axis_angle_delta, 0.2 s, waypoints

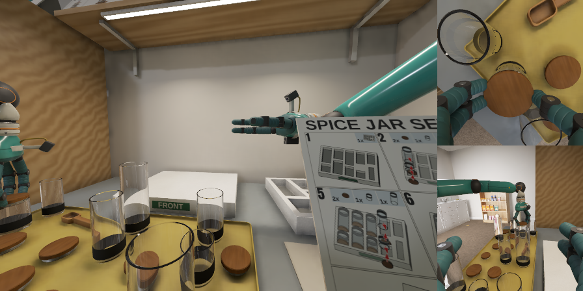R 516 -123 259, 1 100 1, 100 -1 -1, 120, tips 0 -69 146, 12 68 147, -12 68 147. L 594 436 87, 4 1 -100, -87 -50 -4, 51, tips 0 33 144, 12 -34 146, -12 -35 146. Base. Camera 188 -13 236, 99 -14 -8, -14 -99 0

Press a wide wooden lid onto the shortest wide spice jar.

right position: 0.0 0.0 -0.1; rotation: 0.67 -0.29 -0.68 0.5; gripper: 12.0; thumb: 0.0 0.0 0.0; index: 0.0 0.0 0.0; middle: 0.0 0.0 0.0
left position: 0.0 0.0 -1.5; rotation: 0.44 -0.85 0.29 0.1; gripper: 3.6; thumb: 0.0 -3.9 -1.6; index: 0.0 3.3 -1.0; middle: 0.0 3.3 -1.0
base: 0.0 0.0 0.0
